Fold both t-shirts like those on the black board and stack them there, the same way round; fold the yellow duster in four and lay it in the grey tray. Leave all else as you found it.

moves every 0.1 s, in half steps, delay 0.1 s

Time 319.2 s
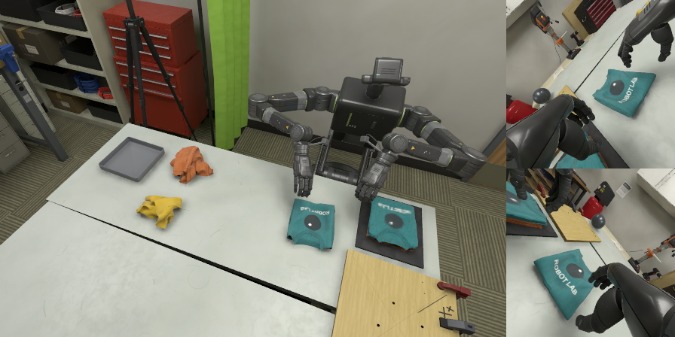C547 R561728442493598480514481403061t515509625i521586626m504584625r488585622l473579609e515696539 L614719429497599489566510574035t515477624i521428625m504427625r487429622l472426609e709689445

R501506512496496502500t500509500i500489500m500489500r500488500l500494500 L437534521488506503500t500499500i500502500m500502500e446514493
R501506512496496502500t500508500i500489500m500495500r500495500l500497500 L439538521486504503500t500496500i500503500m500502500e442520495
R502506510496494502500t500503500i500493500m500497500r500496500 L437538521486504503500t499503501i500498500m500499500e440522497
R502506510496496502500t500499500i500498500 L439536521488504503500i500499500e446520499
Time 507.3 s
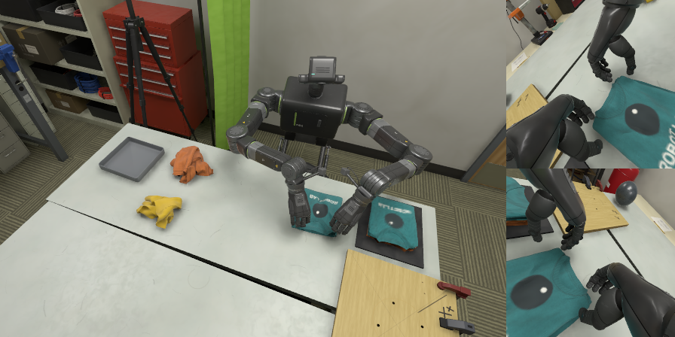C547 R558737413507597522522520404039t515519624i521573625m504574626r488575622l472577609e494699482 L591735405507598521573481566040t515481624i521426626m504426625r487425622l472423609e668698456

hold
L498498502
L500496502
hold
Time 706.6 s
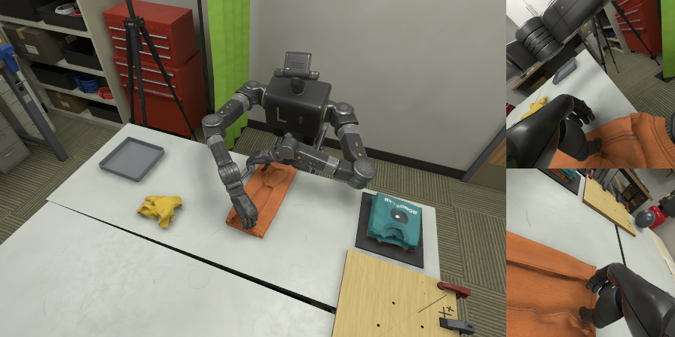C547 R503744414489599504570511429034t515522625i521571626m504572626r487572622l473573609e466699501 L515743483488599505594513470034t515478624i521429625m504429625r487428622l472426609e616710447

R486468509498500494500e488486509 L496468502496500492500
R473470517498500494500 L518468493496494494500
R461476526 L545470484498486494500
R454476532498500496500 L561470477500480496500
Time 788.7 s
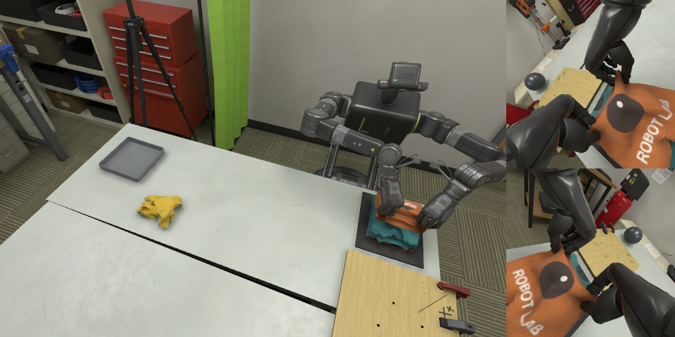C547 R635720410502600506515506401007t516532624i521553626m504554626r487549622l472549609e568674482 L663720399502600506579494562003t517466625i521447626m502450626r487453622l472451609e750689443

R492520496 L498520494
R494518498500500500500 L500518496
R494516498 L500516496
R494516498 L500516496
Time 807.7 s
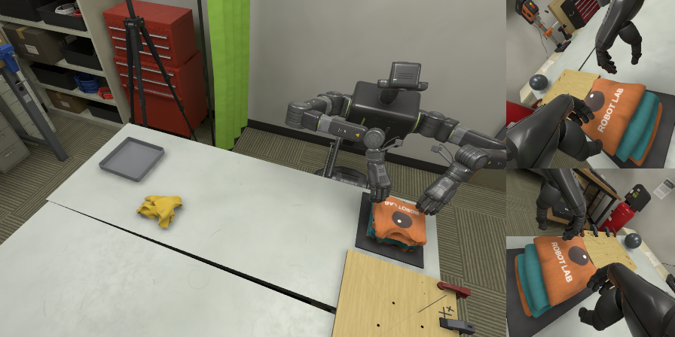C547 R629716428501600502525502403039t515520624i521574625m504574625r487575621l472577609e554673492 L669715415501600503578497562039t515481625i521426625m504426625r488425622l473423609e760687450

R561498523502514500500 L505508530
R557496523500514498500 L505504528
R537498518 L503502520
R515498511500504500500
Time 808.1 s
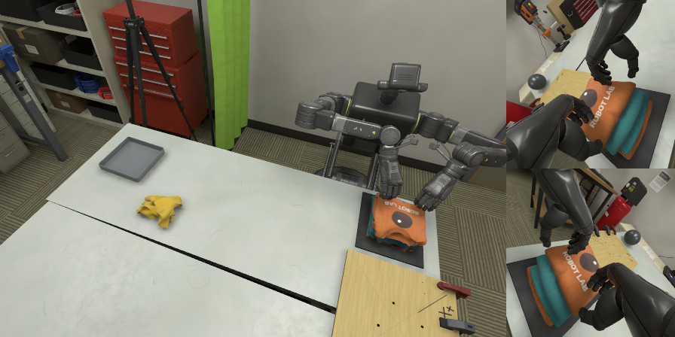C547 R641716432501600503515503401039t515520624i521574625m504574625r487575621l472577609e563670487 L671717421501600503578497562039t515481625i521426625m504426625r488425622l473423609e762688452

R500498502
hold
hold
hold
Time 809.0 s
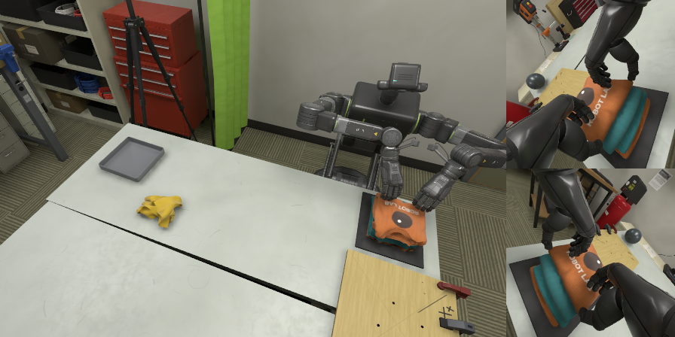C547 R642719432501600503515503401039t515520624i521574625m504574625r487575621l472577609e564671486 L671720421501600503578497562039t515481625i521426625m504426625r488425622l473423609e763690452

R500524504 L500522502
R498524504e498508498 L498522502
R498524502 L498524502
R498522502 L500524502
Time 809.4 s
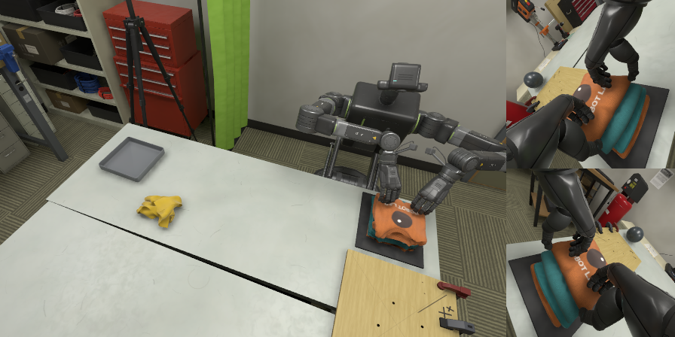C547 R642724432501600503515503401039t515520624i521574625m504574625r487575621l472577609e564673485 L671724421501600503578497562039t515481625i521426625m504426625r488425622l473423609e764692452

R500522502 L500522504
R500514502 L500512502
L498504502
hold
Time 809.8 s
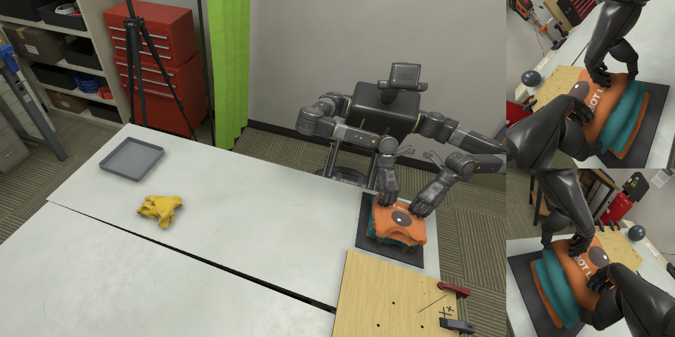C547 R642729432501600503515503401039t515520624i521574625m504574625r487575621l472577609e564675484 L671729421501600503578497562039t515481625i521426625m504426625r488425622l473423609e765693453

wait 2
R498498502
R496498502
hold
Ri500500501
hold
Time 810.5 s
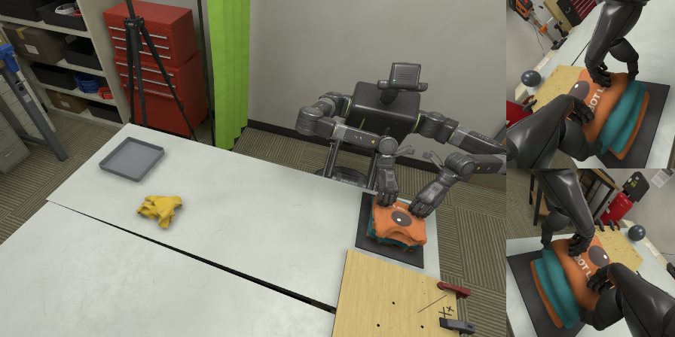C547 R642729432501600503515503401039t515520624i521574625m504574625r487575621l472577609e564675484 L671729421501600503578497562039t515481625i521426625m504426625r488425622l473423609e764693453

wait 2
R500498504t500504500i500493499m500495500r500495500l500495500 L500498504t500495500i500504500m500505500r500505500l500504500
R500498506 L500498506
Ri500493499m500495500r500495500l500495500 L502498506t500495500m500505500r500505500l500504500
R500498506t500503500i500495500m500495500r500495500l500495500 L502498506t500495500i500504500m500505500r500506500l500505500
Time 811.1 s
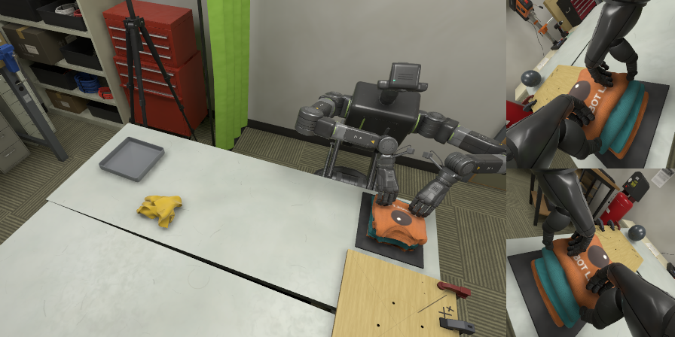C547 R642729432501600503515503401031t515523624i521568625m504570625r487571621l472572609e564675484 L671729421501600503578497562032t515476625i521430625m504430625r488429622l473427609e765693453

R502498506t500503500m500495500l500495500 L502498506t500495500m500505500r500506500
R502498508t500503500i500496500m500495500r500495500l500495500 L500498508t500495500i500504500m500505500r500506500l500505500
Rt499503500i500495500m500495500r500495500l500495500 Lt500495500i500504500m500505500r500506500l500505500
R500498506t499504500m500495500r500495500l500495500 L500496506t500496500m500505500r500506500l500505500
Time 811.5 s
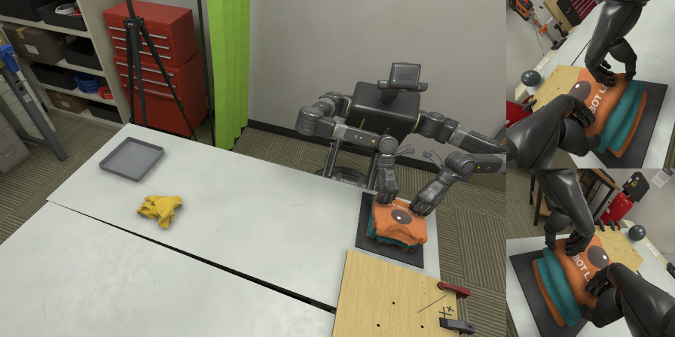C547 R642729433501600503515503401023t516526624i521563625m504564625r487565621l472566609e564675484 L671729422501600503578497562021t515471625i521433625m504436625r488436622l472432609e765693453

R500498506t500504500i500495500m500495500r500495500l500494500 L500496506t500495500i500504500m500505500r500506500l500506500
R500498506t500504500i500495500m500495500r500495500l501494500 L502496508t500495500i500504500m500505500r500506500l500506500
R500498506t500504500i500495500m500495500r500495500l501494500 Lt500495500i500504500m500505500r500506500l500506500
R500498506t500504500i500495500m500495500r500495500l500494500 L500498506t500495500i500504500m500505500r500506500l500506500
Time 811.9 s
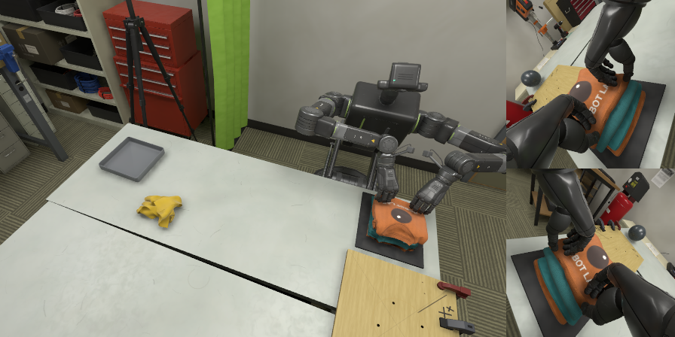C547 R643729434501600503515503401012t515530624i521558626m504558625r487559622l472559609e564674484 L671729423501600503578497562010t515465625i521438625m504442625r488444622l472440609e765693454

R500498506t500504500i500494500m500495500r500495500l500495500 Lt500495500i500504500m500505500r500506499l500506500
Rt500505500i500494500m500495500r500495500l500495500 L500498504t499495500i500504500m500505500r500506499l500506500
Rt500505500i500493499m500495500r500495500l500494500 Lt499495500i500505500m500505500l501506500
Rt500505500i500494498m500494500r500495500 Lt500494500i500505500m500506500l501505500
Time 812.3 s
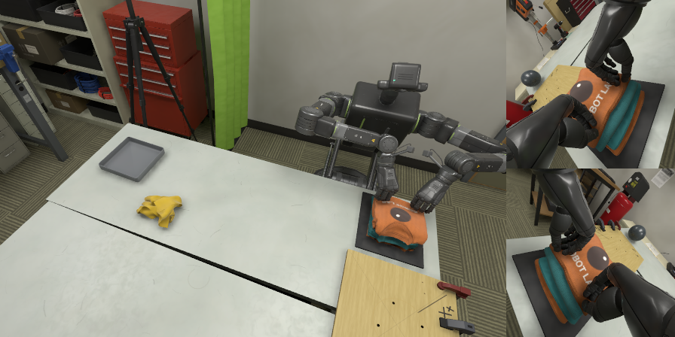C547 R643729434501600503515503401002t515535624i521552626m504552626r487553622l472552609e564674485 L672729423501600503578497562000t515459625i521443625m504448626r487451621l472447610e766693454

Rt500506500r500495500 Lt500495500i500505500
Rt500507499i500497499m500496499 Lt500495499i500505500
Rt501511497i500495498m500496498 Li500506499
Rt502523491i499490495m501493496 Li500507499
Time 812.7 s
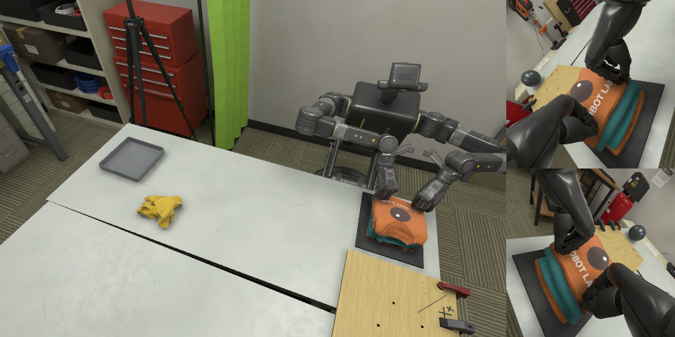C547 R643729434501600503515503401000t515535626i521548625m504549626r487547622l472549609e564674485 L672729423501600503578497562000t515457626i521446626m504451627r487453621l473451610e766693454

Rt504534485i498484493m501490495 Lt501484495i500508497m500505497
Rt504536483i497484492m501490494 Lt503472489i499513494m501508495
Rt505534484 Lt505463483i498517492m501510494
Rm502492495 Lt505464483
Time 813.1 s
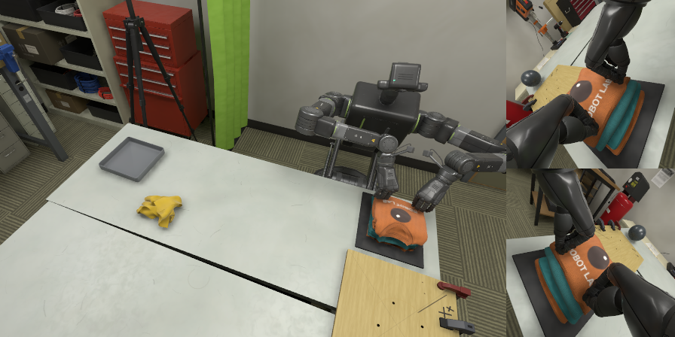C547 R643729434501600503515503401000t512545623i521544624m502547625r487547622l472549609e564674485 L672729423501600503578497562000t514456625i522450625m504452626r487453621l473451610e766693454

Rt506525487
Li497519491
Lt505471485
hold
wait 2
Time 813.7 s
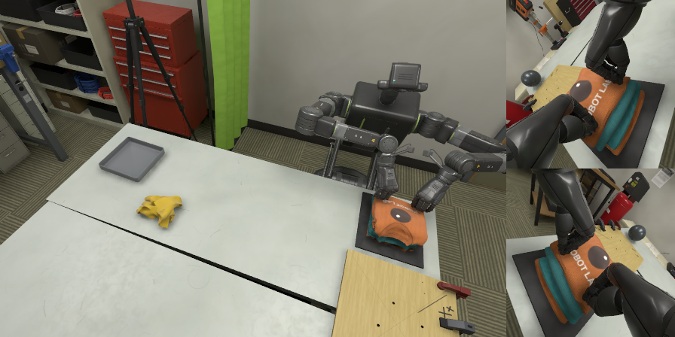C547 R643729434501600503515503401000t512546622i521545624m502547625r487547622l472549609e564674485 L672729423501600503578497562000t513450623i521446626m502454625r487453621l473451610e766693454

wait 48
R500500502 L498500502
R500502502 L498504502
R500502504 L500504504
R502500508 L502500508
R502498510 L502496510
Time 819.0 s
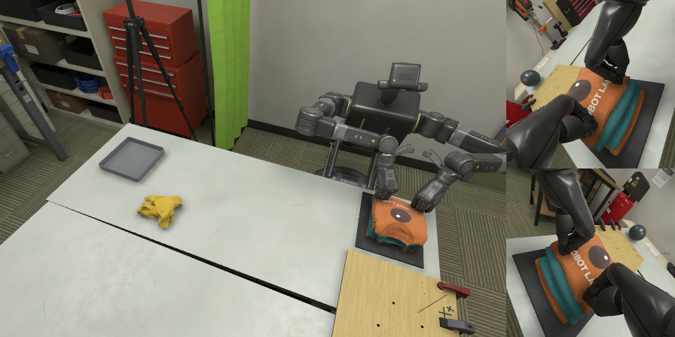C547 R643730434501600503515503401000t512546622i521545624m502547625r487547622l472549609e564675484 L672730423501600503578497562000t513450623i521446626m502454625r487453621l473451610e766694454

R502498510 L502496510
R502498510 L502498508
R502498508 L504498508
R502498508 L502498510
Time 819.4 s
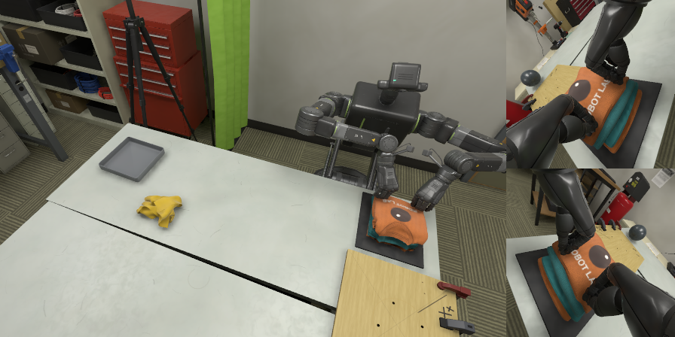C547 R643730436501600503514503401000t512546622i521545624m502547625r487547622l472549609e564675484 L672730425501600503578497562000t513450623i521446627m502454625r487453621l473451610e767694455

R502498508 L502498510
R502498508
Rt507524487
hold
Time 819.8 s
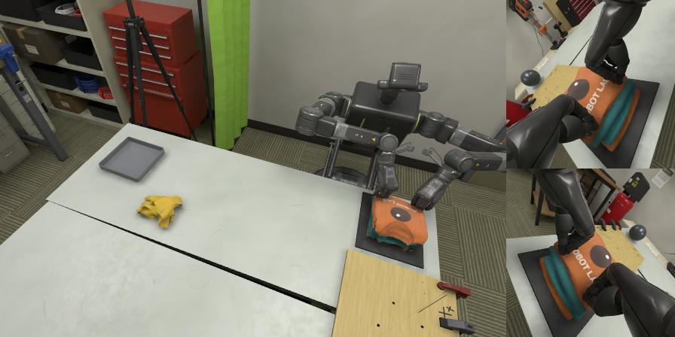C547 R644730437501600503515503401000t512546622i521545624m502547625r487547622l472549609e564674484 L673730426501600503578497562000t513450623i521446626m502454625r487453621l473451610e767694455

hold
R498486502 L500486504
R498474502 L500474504
R500466502 L498464502
R500466504e502480506 L498466502e496484498
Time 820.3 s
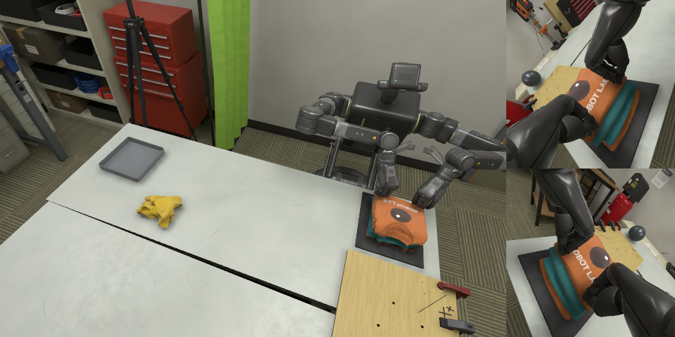C547 R644727437501600503515503401000t512546622i521545624m502547625r487547622l472549609e564673485 L673727426501600503578497562000t513450623i521446626m502454625r487453621l473451610e767693455

R498468502 L498468502
R498466502 L500466502
R498468502 L500466502
R498466498t504507497i499498499m502499498r500504500l500504500 L498468498t502507501i500504499m502496500r500496500l500496500
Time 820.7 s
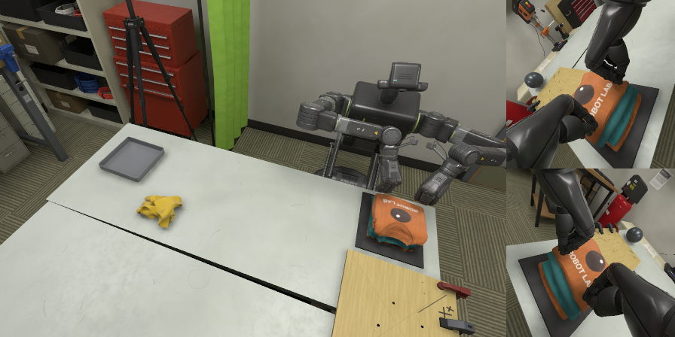C547 R644721437501600503514503401000t512546622i521545624m502547625r487547622l472549609e564670486 L673721426501600503578497562000t513450623i521446626m502454625r487453621l473451610e766690455

R489468477t503502499i501502500m502501499 L493468478t501508500i501503499m501496500
R478468457t502497500i501503501m501502500 L488466453i501503499
R471468442i501502501 L485468435
R471468439i501501501e504498498 L483470433t500500499i499504499m500498501
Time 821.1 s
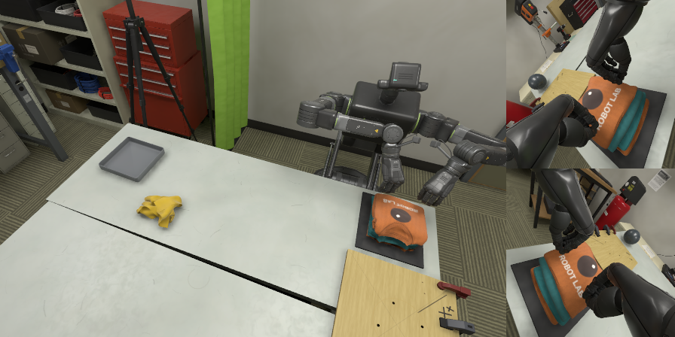C547 R641715431501600503515503401000t512544622i522548625m503550625r487551622l472552609e564669487 L671715420501600503578497562000t515456623i522447626m504451624r487449621l473447610e764689453

R473468441 L485468435t500497499
R473466441 L485466437t500497499e463482476
R471468440 L485466435e461482476
R473470443 L485470439m500501500e459484476
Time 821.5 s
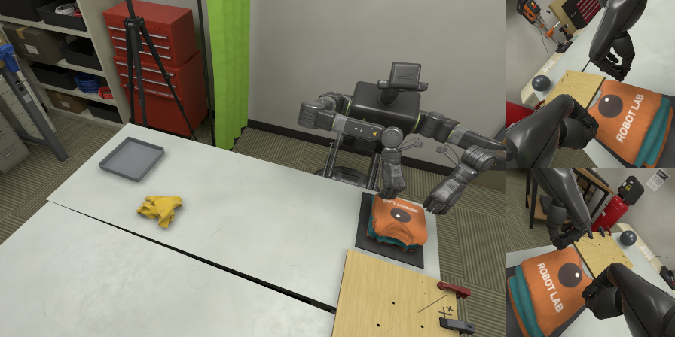C547 R636709419501600504515503401000t513543622i523550625m503550625r487551622l472552609e565668486 L668709407501600504578497562000t514456623i522448626m504450625r487449621l473447610e757686447

R482480465 L490480461
L495490486
R498494502
Li500502499
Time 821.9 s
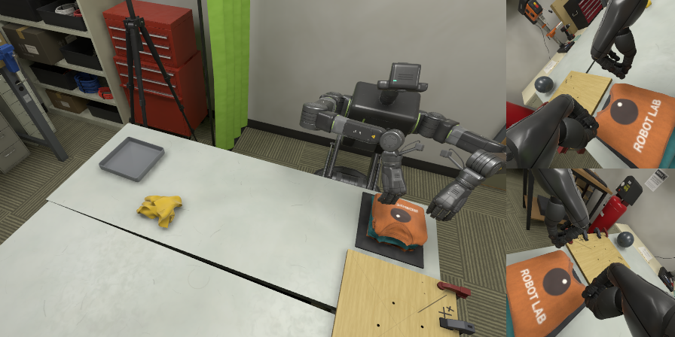C547 R633706413501600504515503401000t513543622i523550625m503550625r487551622l472552609e567669485 L667706400501600504578497562000t514456623i522448626m504450625r487449621l473447610e751684445

hold
B500498500
B501494500
B501487500
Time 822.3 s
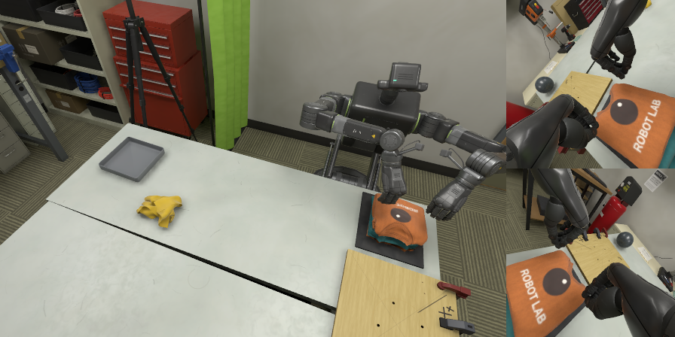C547 R633706413501600503515503401000t513543622i523550625m503550625r487551622l472552609e567669485 L666706400501600503578497562000t514456623i522448626m504450625r487449621l473447610e751684445

R496498504 L496496504 B502479500
B502470500
B503463500
Rm500499500 B503457500
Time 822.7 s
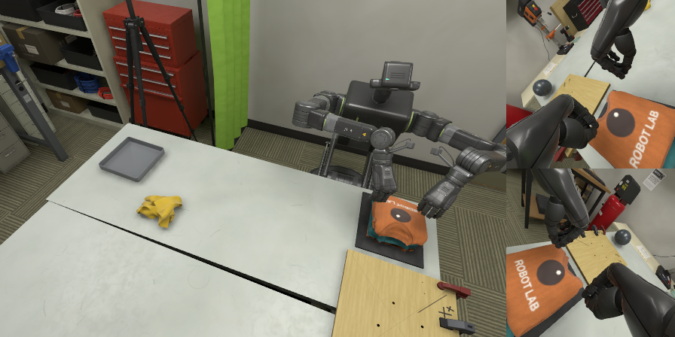C547 R623706415501600503515503401000t513543622i523550625m503550625r487551622l472552609e559669487 L657706402501600503578497562000t514456623i522448626m504450625r487449621l473447610e743684446

Lt500498499 B503451500
B504446500
Rm501499499 B505440499
B505436499
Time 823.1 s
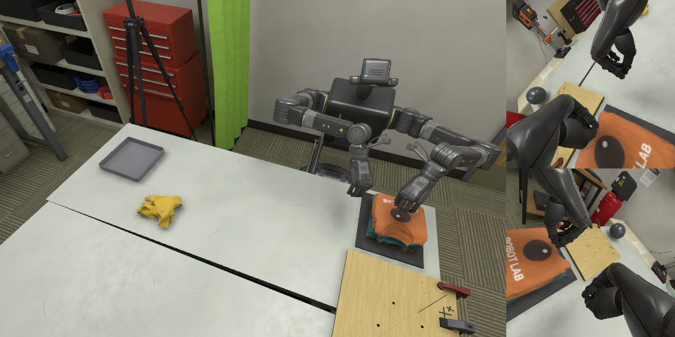C547 R604706421501600503515503401000t513543622i523550625m503550626r487551622l472552609e540669492 L638706408501600503578497562000t514456623i522448626m504450625r487449621l473447610e725684452

B505432500
Ri499500500 B505428500
B505426500
B506424500
